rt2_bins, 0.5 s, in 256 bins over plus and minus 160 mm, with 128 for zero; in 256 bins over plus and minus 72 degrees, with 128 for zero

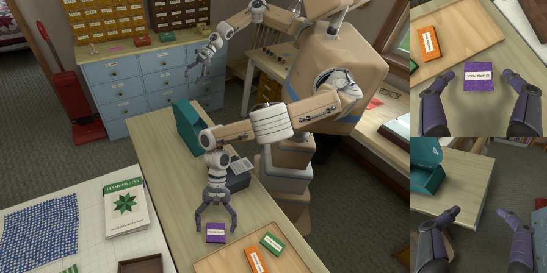R 587 -176 143, 48 56 -67, 76 -65 0, 70, tips 0 -43 146, 0 43 147. L 363 588 39, -8 61 -79, 99 12 0, 93, tips 0 55 146, 0 -54 147. Base. Camera 353 914 781, 10 -71 -70, -99 -15 0

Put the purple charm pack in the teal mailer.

0 128 128 128 128 128 128 113 128 128 128 128 128 128 128 128 111 128 128 128 65 128 128 128 128 128 128 128 128 128
